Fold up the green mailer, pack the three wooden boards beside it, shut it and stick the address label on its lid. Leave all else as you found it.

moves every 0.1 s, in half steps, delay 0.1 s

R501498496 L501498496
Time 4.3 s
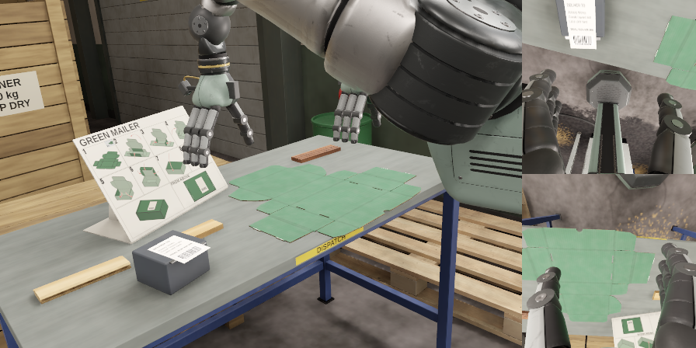C519 R552570526500600501435500424126t500425645i523574647m500574647r477574647e622469521 L475561479500600500566500575126t500576645i523426647m500426647r477426647e478473405

Rt500498499i500503499m500503499r500503499
Rt500490494i500510495m500510495r500510495
Rt500481487i500520489m500520489r500520489
R499498497t500477482i500524484m500524484r500524484
Rt500481484i500519486m500519486r500519486
hold
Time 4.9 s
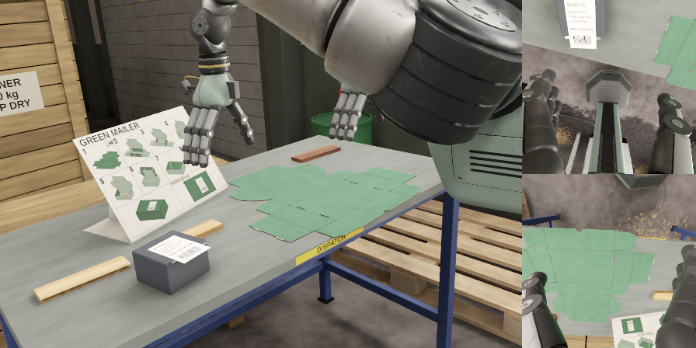C519 R552570526500600501435500424126t500404630i523598632m500598632r477598632e622469521 L475561479500600500566500575126t500576645i523426647m500426647r477426647e478473405

hold
hold
Rt500499499i500499500m500499500r500499500
R501494496t500502503i500495503m500495503r500495503 L500496496t500496500i500504500m500504500r500504500
R501490496t500506506i500492504m500492504r500492504 L500492496t500493500i500507500m500507500r500507500
Rt500510509i500491506m500491506r500491506 Lt500490500i500510500m500510500r500510500
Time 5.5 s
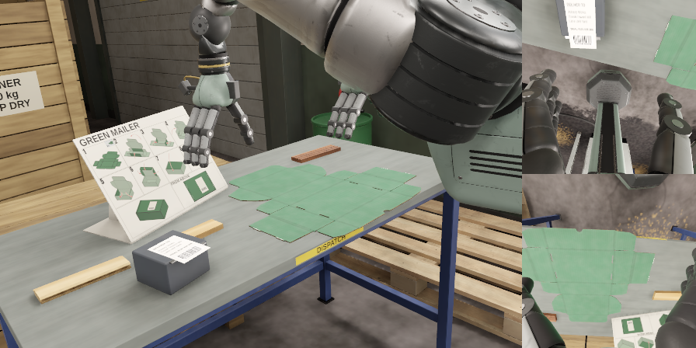C519 R552569526500600501435500424126t500399626i523597632m500597632r477597632e622469521 L475561479500600500566500575126t500573645i523429647m500429647r477429647e478473404

Rt500512510i500490507m500490507r500490507 L501496498t500489500i500510500m500510500r500510500
Rt500512509i500489507m500489507r500489507 Lt500491500i500510500m500510500r500510500
Rt500512508i500489507m500489507r500489507 Lt500493500i500510500m500510500r500510500
Rt500512508i500489507m500489507r500489507 Lt500494500i500511500m500511500r500511500
Rt500511507i500490506m500490506r500490506 Lt500494500i500511500m500511500r500511500
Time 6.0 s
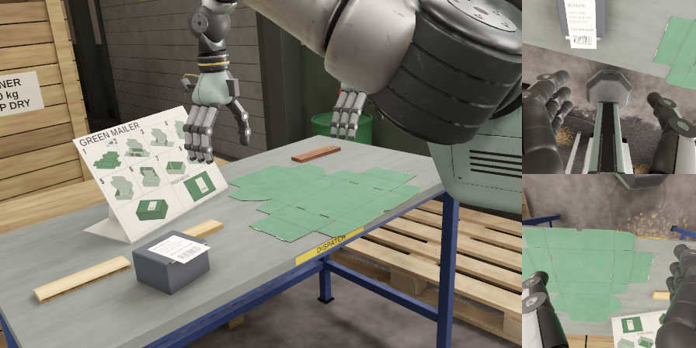C519 R552569526500600500435500424126t500415639i523582642m500582642r477582642e622469521 L475560479500600500566500575097t500560646i523445647m500445647r477445647e478473405

R500496496t500510505i500489504m500489504r500489504 L500498494t500493500i500511500m500511500r500511500
R500496494t500511503i500489502m500489502r500489502 L501496492t500492499i500511500m500511500r500511500
Rt500509501i500489500m500489500r500489500 Lt500491499i500505500m500505500r500505500
Ri500490500m500490500r500490500 Lt500491500i500505500m500505500r500505500
Rt500503500i500490500m500490500r500490500 Lt500490500
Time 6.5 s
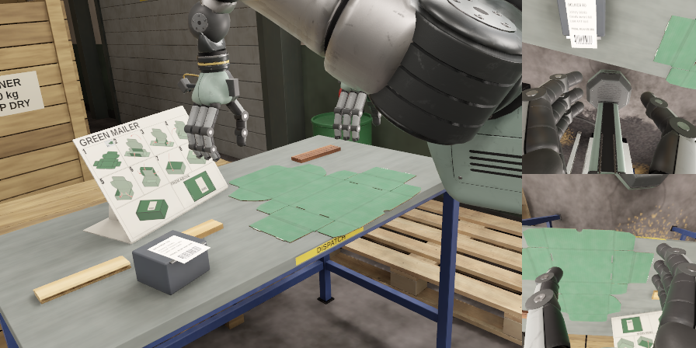C519 R552569526500600501435500424114t500430645i523562647m500562647r477562647e622469521 L475560478500600500566500575072t500549645i523459647m500459647r477459647e478472404

Rt500505500i500490500m500490500r500490500 Lt500499500i500502500m500502500r500502500
Rt500508500i500489500m500489500r500489500 Lt500489499i500508499m500508499r500508499
Rt500511500i500489500m500489500r500489500 Lt500500499i500501500m500501500r500501500 B500499500
Rt500511500i500489500m500489500r500489500 Lt500497500 B501493498
Rt500510500i500489500m500489500r500489500 Lt500499500 B502483495
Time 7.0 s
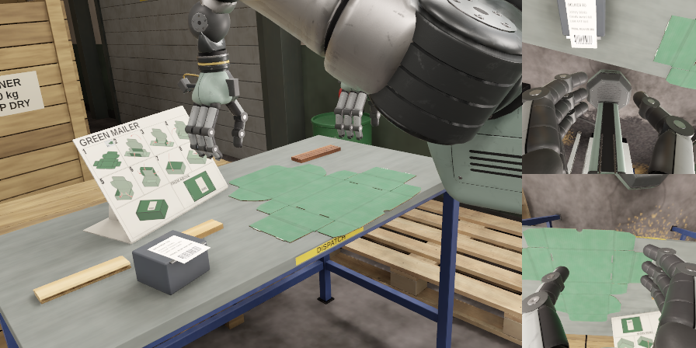C519 R552569526500600501435501424091t500440645i523548647m500548647r477548647e623469522 L475560479500600500566500575060t500542645i523464647m500464647r477464647e478472405

Rt500510500i500495500m500495500r500495500 Lt500498500 B503473492
Rt500511500i500495500m500495500r500495500 B505465489
Rt500511500 B506457487
Rt500511500 B506451485
R503498499t500504500i500496500m500496500r500496500 B506446484
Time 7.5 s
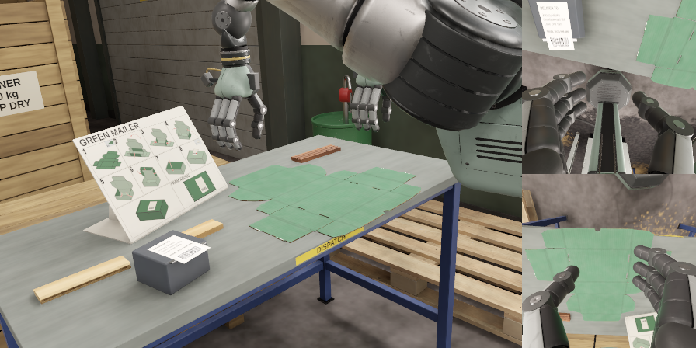C519 R568569543500600501432501427067t500454645i523539647m500539647r477539647e640469537 L489560499500600500569500573060t500540645i523462647m500462647r477462647e491472427

Rt500499500i500499500m500499500r500499500 B507442483
Rt500501500 B507439482
Ri500500499m500500499r500500499 B507438481
Rt500512498i500495499m500495499r500495499 B507439482
Rt500501499i500501500m500501500r500501500 B507442483
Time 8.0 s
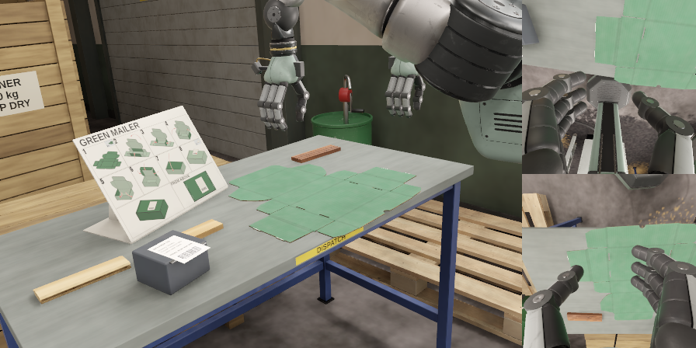C519 R598569571500600501427500432061t500458645i523537646m500537646r477537646e670469561 L516560532500600500574500568060t500540645i523462647m500462647r477462647e513472461

Rt500501500 B507446483
B506451485
B505459488
B504466490
B503475492
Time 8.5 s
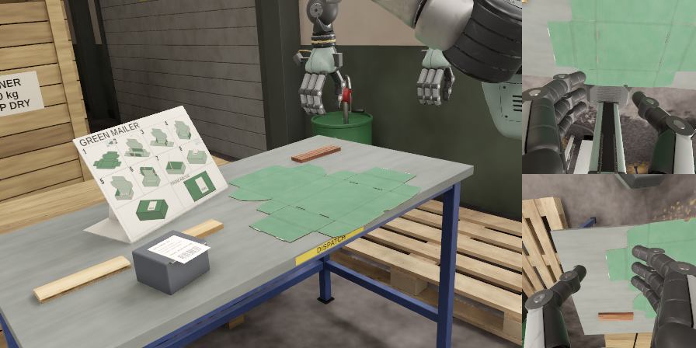C519 R623569592500600500423500436060t500460645i523538647m500538647r477538647e693469577 L539560559500600500577500564060t500540645i523462647m500462647r477462647e531472485

B502484495
hold
hold
hold
hold
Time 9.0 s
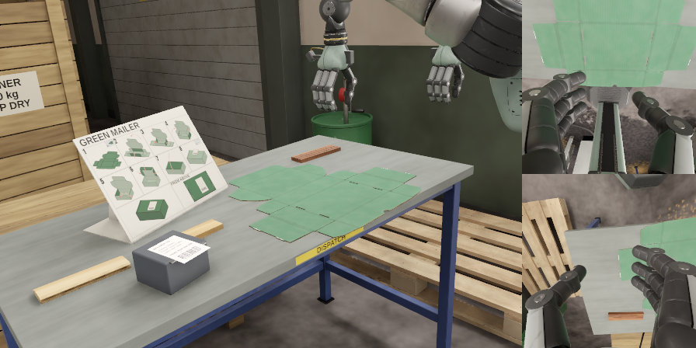C519 R628568596500600501423500437060t500460645i523538647m500538647r477538647e696469579 L544560563500600500578500563060t500540645i523462647m500462647r477462647e533472489

hold
hold
hold
hold
hold
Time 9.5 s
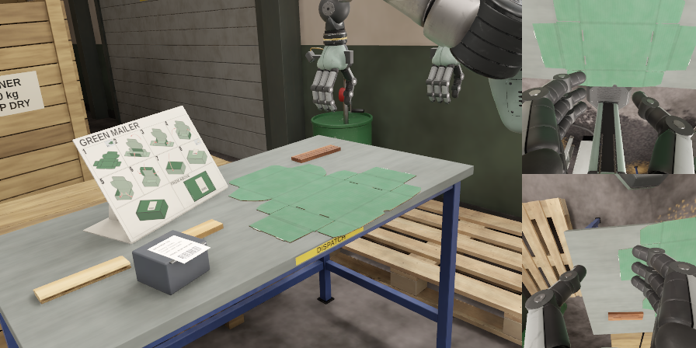C519 R629569597500600500423500437060t500460645i523538647m500538647r477538647e697469579 L544560564500600500578500563060t500540645i523462647m500462647r477462647e534472490

hold
R503498499
R505496504501500503500
R505492510500502504500
R507488515500502504500
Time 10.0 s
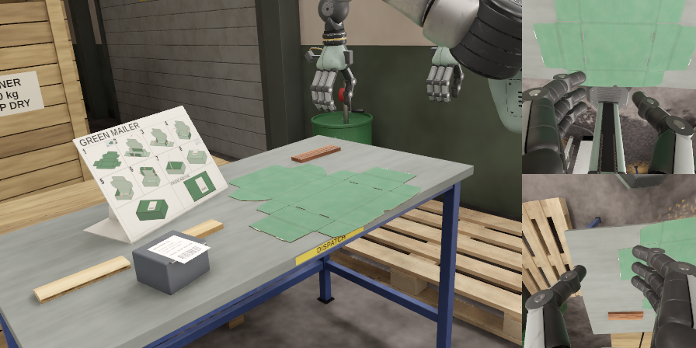C519 R629568597499600501422500437060t500460645i523538647m500538647r477538647e699469579 L544560563500600500578500563060t500540645i523462647m500462647r477462647e534472490

R509486521502500507500
R514484526503502510500e529502492
R518482532502502511500e534502489
R520478537503502514500e539506487
R522478538504502517500e544512486
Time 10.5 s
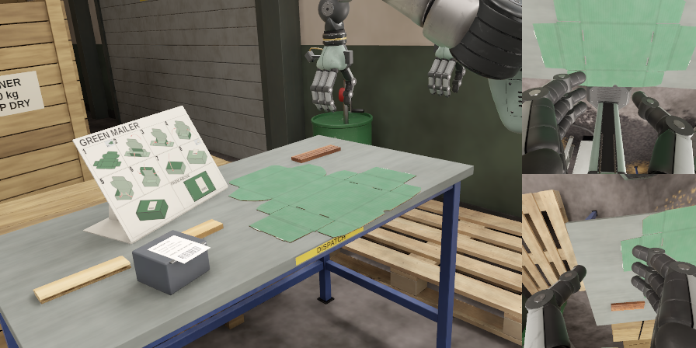C519 R632564606490599502422493438060t500460645i523538647m500538647r477538647e708471576 L544560563500600500578500563060t500540645i523462647m500462647r477462647e534472490

R525478541504502517500e547516488
R528478545506500519500e550522487
R530480545505500521500e552528485
R532484546506500524500e555536484
R532486546508498524500e555542484
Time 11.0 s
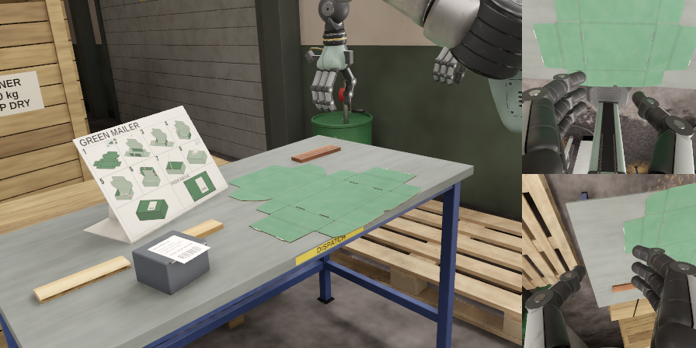C519 R640559618472596506424482438060t500460645i523538647m500538647r477538647e724478572 L544560563500600500578500563060t500540645i523462647m500462647r477462647e534472490

R530490545507496526500e552550485
R526496544509496527500e547558488
R521502542509494527500e542564490
R513508539510492529500e537574492
R506514536512492530500e530578494
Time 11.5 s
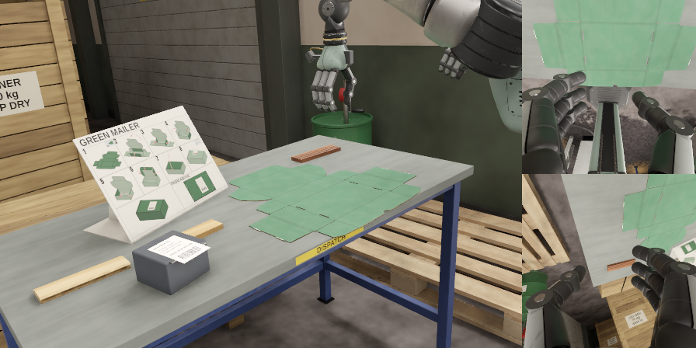C519 R647558632448585511433468433060t500460645i523538647m500538647r477538647e737496568 L544560563500600500578500563060t500540645i523462647m500462647r477462647e534472490

R493518531512490530500e522584500
R479522526515488529500e507588505
R464526523517484530500e496590509
R446526518519482530500e484590515
R431528513519482529500e471592521
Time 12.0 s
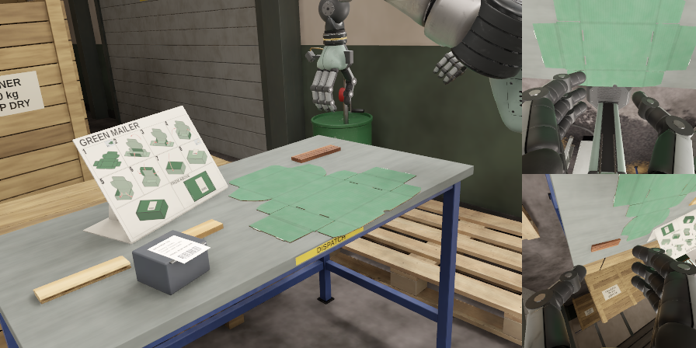C519 R641564641425565513453461421060t500460645i523538647m500538647r477538647e738519570 L544560563500600500578500563060t500540645i523462647m500462647r477462647e534472490

R419530506519482524500e458586527
R412534497516482514500e446572531
R408546485512482507500e438558534
R405556473509480499500e432546534
R405558462509478493500e425540536
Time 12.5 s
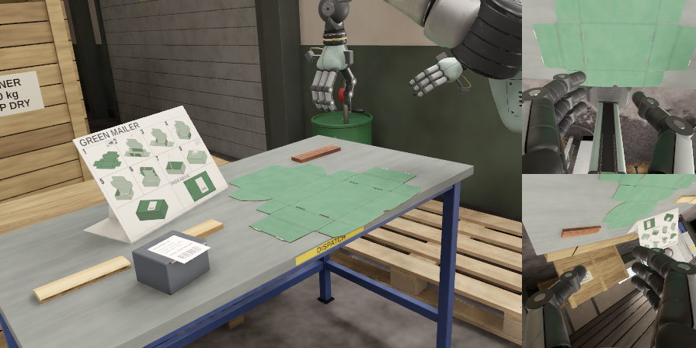C519 R617575641414551505475467409060t500460645i523538647m500538647r477538647e724537578 L544560563500600500578500563060t500540645i523462647m500462647r477462647e534472490

R407552459512478490500e425526536
R406546454513476488500e420514536
R407536452516472485500e414504536 L501498496
R412528454519472484500e412494535
R418522457522470482500e414484530
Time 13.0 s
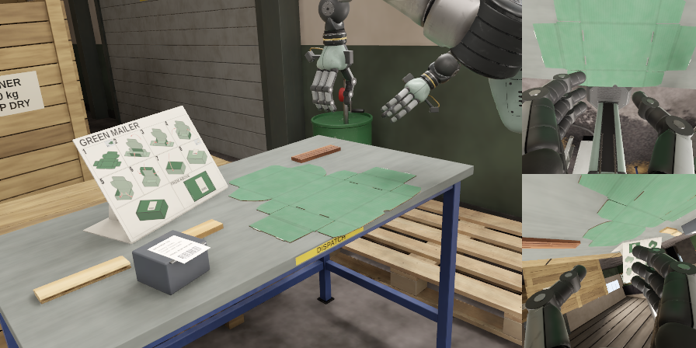C519 R591589630421561492495481402060t500460645i523538647m500538647r477538647e703540587 L544560563500600500578500563060t500540645i523462647m500462647r477462647e534472490

R427518462524470481500e412474529
R435512467527472480500e416468524
R444508473529472479500e418462520
R454502481529472479500e420460515
R460498487531474480500e423456512
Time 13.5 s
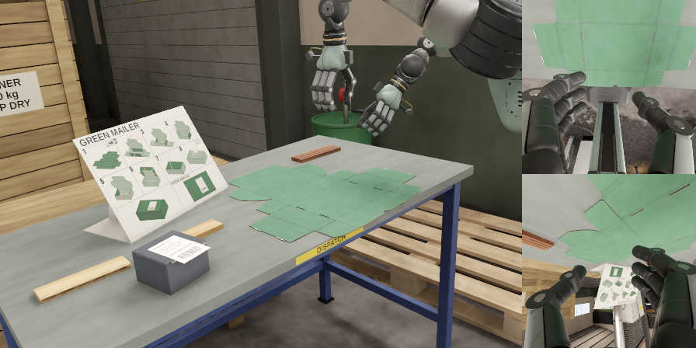C519 R573594622437577489521503402060t500460645i523538647m500538647r477538647e681531593 L544560563500600500578500563060t500540645i523462647m500462647r477462647e534472490

R469494497531476480500e431450506
R477490504531478480500e435450503
R483484511531480480500e441448499
R490482515529484479500e441452497
R494478521529486479500e445454494
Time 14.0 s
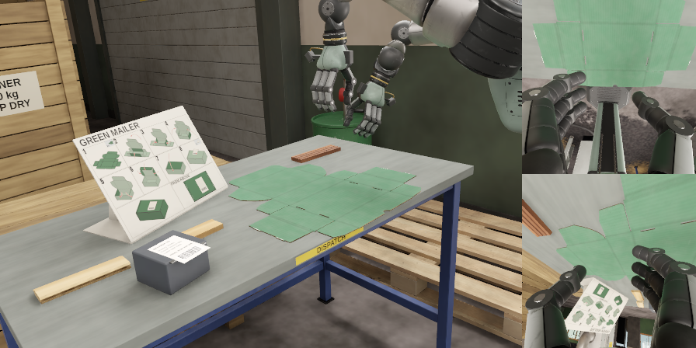C519 R567592624454589501544523413060t500460645i523538647m500538647r477538647e666518594 L544560563500600500578500563060t500540645i523462647m500462647r477462647e534472490

R497476525528488483500e452454493
R502474524525490484500e459458491 Le502506507
R503472527523492485500e461460490
R506476524520492486500e467472490
R503472520518494487500e472472489
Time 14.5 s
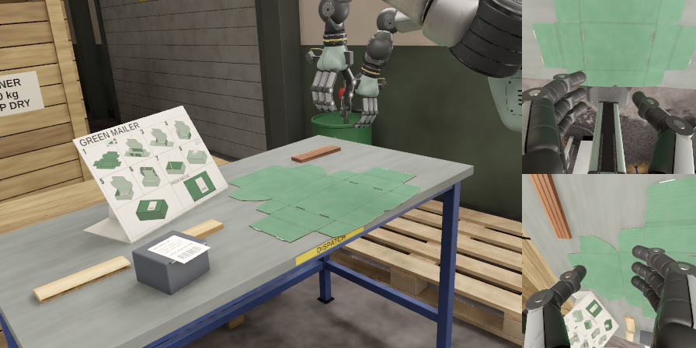C519 R567586632468593518557534425060t500460645i523538647m500538647r477538647e657506592 L544560563500600500578500563060t500540645i523462647m500462647r477462647e534472490

R506478517515496489500e474478490
R505480515512498492500e478482492
R505486510508498495500e483488494
R500490504
R500496500503500499500
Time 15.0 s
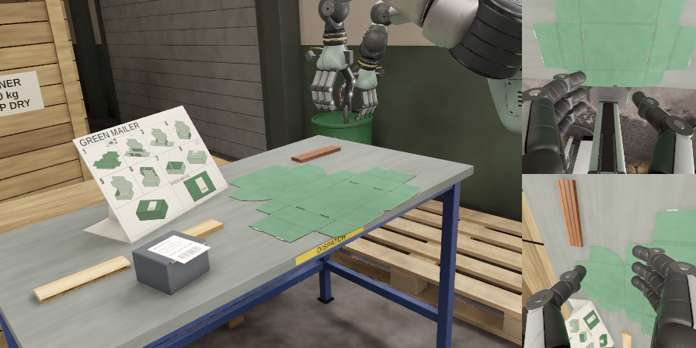C519 R568581637475593527563537431060t500460645i523538647m500538647r477538647e654501591 L544560563500600500578500563060t500540645i523462647m500462647r477462647e534473490

hold
hold
hold
R501498496
R503498497
hold
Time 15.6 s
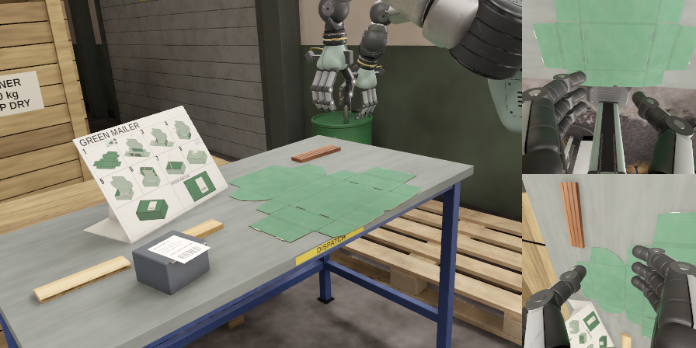C519 R568581637475593528562537431060t500460645i523538647m500538647r477538647e654501591 L544560563500600500578500563060t500540645i523462647m500462647r477462647e534472490

hold
R501498496
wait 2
R500514496 L489508496502492501500
R500534496 L473520492504480500500
R500562496 L453536489509468499500
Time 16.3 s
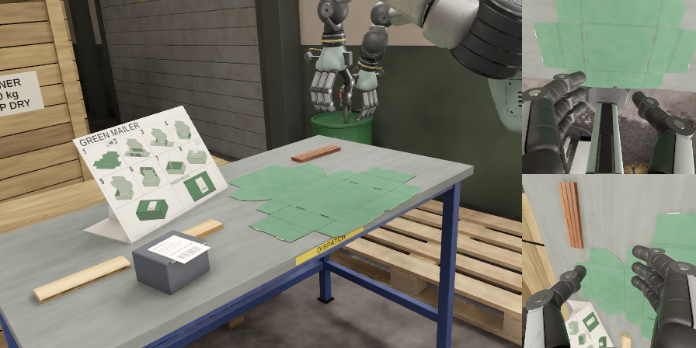C519 R568585637475593528562537431060t500460645i523538647m500538647r477538647e654504591 L542562563500600502573499568060t500540645i523462647m500462647r477462647e531474489

R500584496 L437548487513456499500
R500596496 L426556485515448499500
R500588496 L425558485515444499500
R501568496 L425558485515444499500
R501542496 L426558485515446499500
